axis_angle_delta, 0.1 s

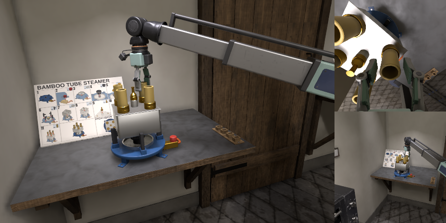R 717 -554 263, 0 0 -100, -74 -68 0, 52. Base. Camera 891 293 430, -29 -90 -31, -95 32 -5

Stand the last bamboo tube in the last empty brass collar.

position: 0.0 0.0 1.5
base: 0.0 0.0 0.0
